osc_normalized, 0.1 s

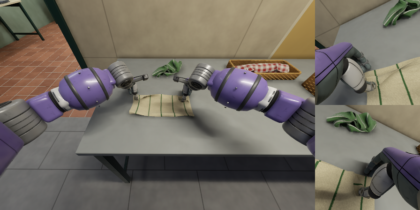R 629 -137 20, 0 13 -99, 97 -25 -3, 38, tips 15 20 124, 21 73 126, 4 73 125, -12 74 122. L 637 113 21, 0 -13 -99, -97 -24 3, 34, tips 15 -22 124, 21 -71 126, 4 -71 125, -12 -71 122. Base. Head 0 49. Camera 179 0 460, 66 0 -75, 0 -100 0

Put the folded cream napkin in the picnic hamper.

[0.000, 0.000, 0.000, 0.000, 0.000, 0.000, 0.21, 0.000, 0.000, 0.000, 0.000, 0.000, 0.000, 0.000, 0.000, 0.000, 0.000, 0.000, 0.000, 0.000, 0.000, 0.000, 0.000, 0.000, 0.000, 0.30, 0.000, 0.000, 0.000, 0.000, 0.000, 0.000, 0.000, 0.000, 0.000, 0.000, 0.000, 0.000, 0.000, 0.000, 0.000, 0.000, 0.000]
